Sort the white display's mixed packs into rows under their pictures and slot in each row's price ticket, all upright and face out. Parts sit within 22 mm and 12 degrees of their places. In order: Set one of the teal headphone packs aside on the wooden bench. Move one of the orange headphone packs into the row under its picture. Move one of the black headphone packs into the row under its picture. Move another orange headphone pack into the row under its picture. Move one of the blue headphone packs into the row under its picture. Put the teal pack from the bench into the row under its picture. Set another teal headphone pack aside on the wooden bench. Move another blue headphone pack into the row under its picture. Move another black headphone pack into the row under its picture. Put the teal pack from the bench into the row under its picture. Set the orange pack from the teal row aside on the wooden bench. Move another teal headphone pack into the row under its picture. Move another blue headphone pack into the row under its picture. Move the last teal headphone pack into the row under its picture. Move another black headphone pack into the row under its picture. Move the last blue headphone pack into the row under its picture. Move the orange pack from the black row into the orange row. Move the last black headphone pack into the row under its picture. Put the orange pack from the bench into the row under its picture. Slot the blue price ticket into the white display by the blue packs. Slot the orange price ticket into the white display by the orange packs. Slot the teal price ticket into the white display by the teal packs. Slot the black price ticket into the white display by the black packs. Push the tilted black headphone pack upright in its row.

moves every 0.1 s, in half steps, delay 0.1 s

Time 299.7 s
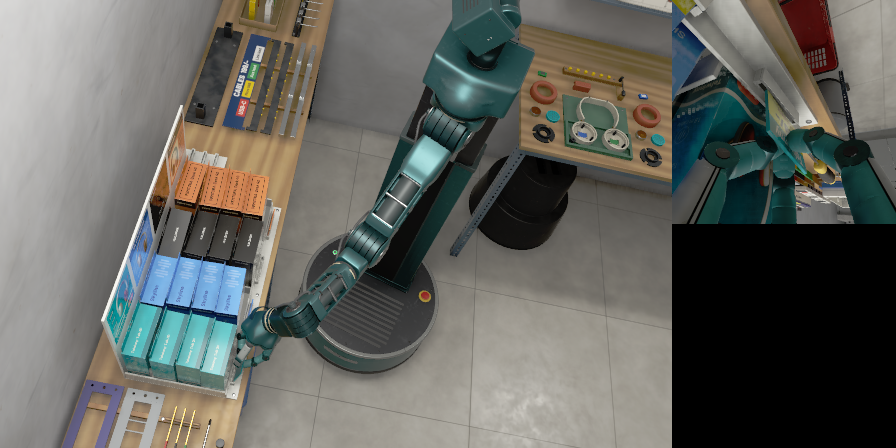C558 R501882377463584461546481413000t500494652i510506653m493504652e570835437

R494508501
R494506503
R495508507
R497506508502500500500
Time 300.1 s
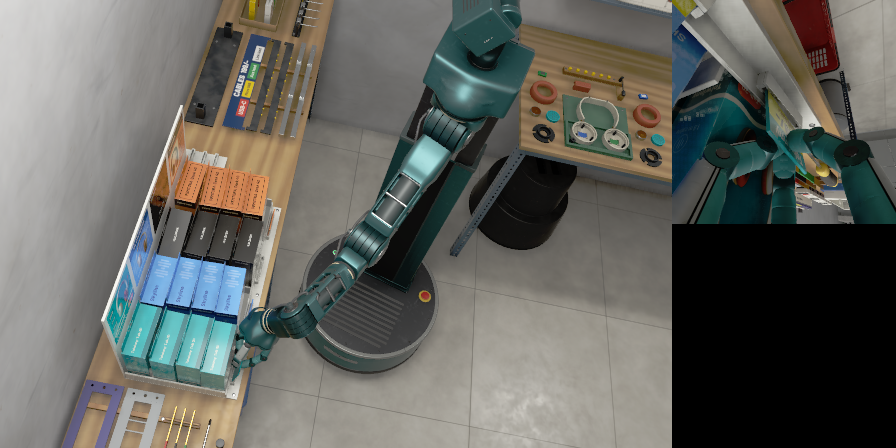C558 R500884377463584461546481413000t500494652i510506653m493504652e569835437

R499504506506500499500
R498502500512500497500
R495504494518500496500
R495504492518500498500
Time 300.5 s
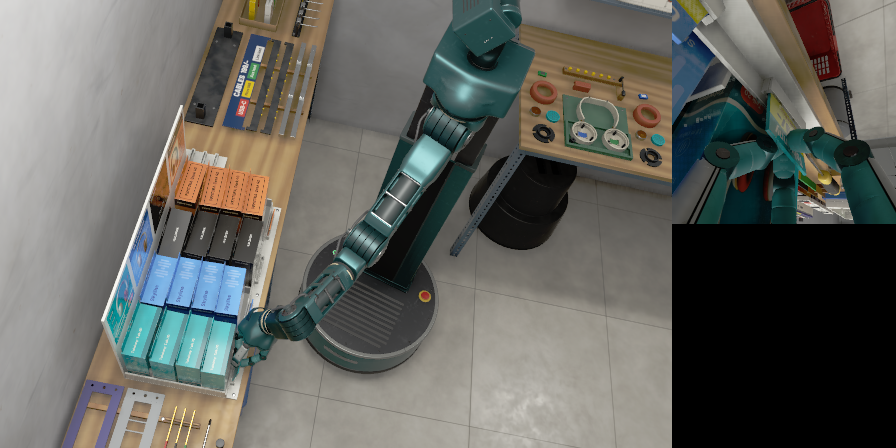C558 R499884378463586465546484413000t500494652i510506653m493504652e569833436

R495502492514500499500
R498502496508500499500
hold
hold
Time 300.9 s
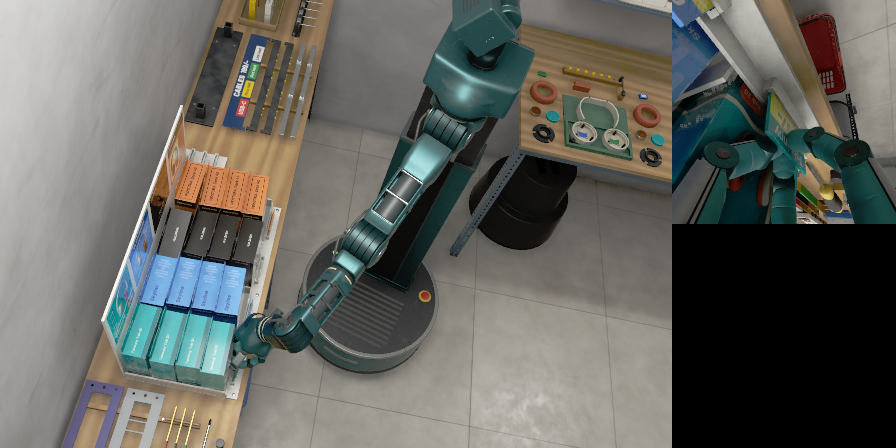C558 R499885377464590474546493411000t500494652i510506653m493504652e566821429

hold
R496500498501498506500
R492502499499498510500
R494510499499498508500
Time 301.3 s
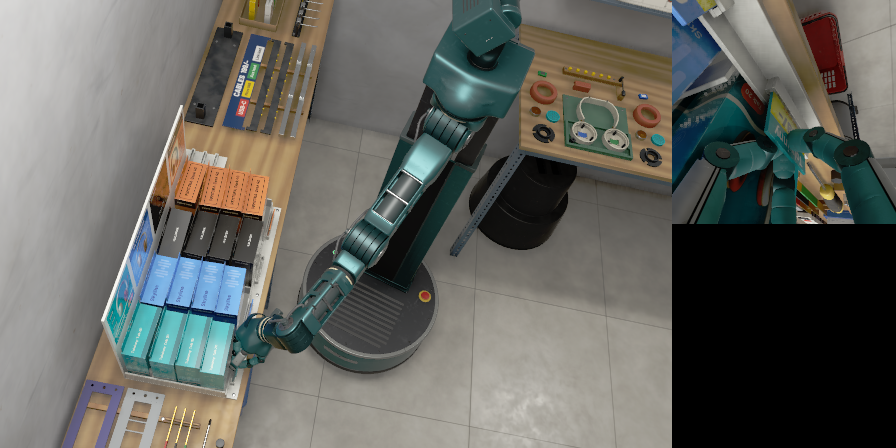C558 R498885377462589474547494412000t500494652i510506653m493504652e566821429

R496516500501500506500
R496512500
hold
hold
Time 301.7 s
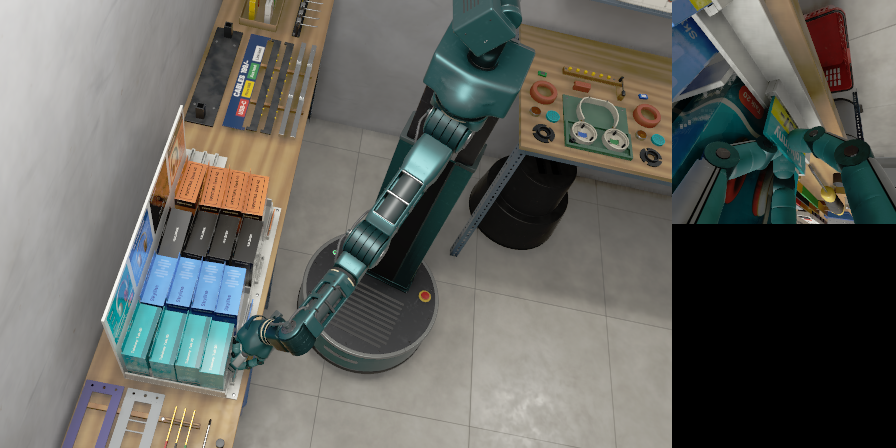C558 R498887377460588474547495412001t500494652i510506653m493504652e567822429

Rt500508496i488493494m510494494
R498502500t500503499i496498498m503498498
R500500500t500499500i501500500m499500500
Rt500499500m499501500
Rt500498500i501501500m499501500
R500500500t500498500i501501500m498501500
